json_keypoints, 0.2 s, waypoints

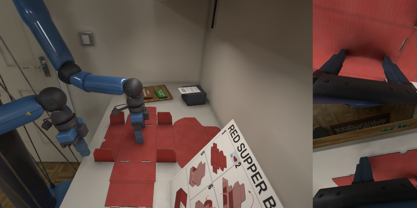R 356 -95 55, 22 2 -98, -8 100 0, 0. L 529 75 16, 9 1 -100, -8 100 0, 94. Base. Camera 657 -509 518, -9 86 -51, 100 10 -1
{"right": {"points": [330.5, -96.6, 171.7, 357.2, -104.5, 54.6, 355.6, -84.6, 54.5]}, "left": {"points": [519.1, 74.0, 135.4, 524.8, 131.6, 15.8, 534.1, 18.1, 15.8]}, "base": [0.0, 0.0, 0.000]}

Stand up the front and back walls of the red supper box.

{"right": {"points": [338.6, -95.8, 171.0, 365.2, -103.7, 53.8, 363.6, -83.8, 53.8]}, "left": {"points": [518.8, 74.0, 123.3, 524.7, 131.4, 3.7, 534.1, 18.0, 3.9]}}
